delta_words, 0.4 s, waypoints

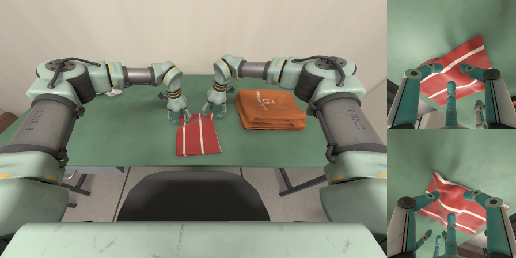R 96 480 480, -10 99 1, 1 1 -100, 53, tips 0 -35 147, 30 18 147, -30 17 146. L -63 488 445, 10 99 1, 0 -1 100, 39, tips 0 28 147, 24 -14 147, -24 -14 147. Base. Head 0 52. Camera 1362, 0 79 61, 100 0 0

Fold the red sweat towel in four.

R right 3 down 12 near 60 tipright 1 close 15t500510501i492496500m507496500 L right 4 down 11 near 56 tipnear 1 close 8t500498501i498501500m502501500 B500500500 E499500
